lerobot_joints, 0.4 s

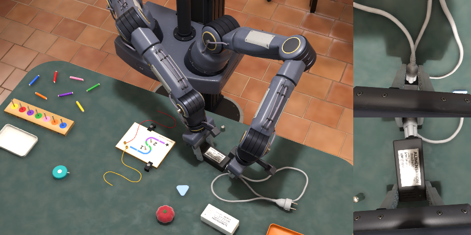R joints -46 77 14 55 -24 53 -15, 411 321 17, 4 25 -97, 98 -18 0, 50. L joints -111 -48 -120 82 -48 76 76, 441 445 28, -5 -26 -97, 98 -17 0, 23. Torso joints 433. Camera 1314 788 1575, -50 -32 -80, -49 87 -4
{"right_j1.pos": -46.4, "right_j2.pos": 77.4, "right_j3.pos": 13.9, "right_j4.pos": 55.3, "right_j5.pos": -24.0, "right_j6.pos": 52.7, "right_j7.pos": -14.7, "right_grip.pos": 45, "left_j1.pos": -111.3, "left_j2.pos": -48.1, "left_j3.pos": -120.2, "left_j4.pos": 81.6, "left_j5.pos": -47.7, "left_j6.pos": 76.3, "left_j7.pos": 75.9, "left_grip.pos": 21, "t1.pos": 432.9}

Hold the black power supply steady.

{"right_j1.pos": -46.4, "right_j2.pos": 77.4, "right_j3.pos": 13.8, "right_j4.pos": 55.4, "right_j5.pos": -24.1, "right_j6.pos": 52.5, "right_j7.pos": -14.7, "right_grip.pos": 36, "left_j1.pos": -111.1, "left_j2.pos": -49.3, "left_j3.pos": -120.3, "left_j4.pos": 80.9, "left_j5.pos": -47.4, "left_j6.pos": 76.6, "left_j7.pos": 74.9, "left_grip.pos": 0, "t1.pos": 432.8}
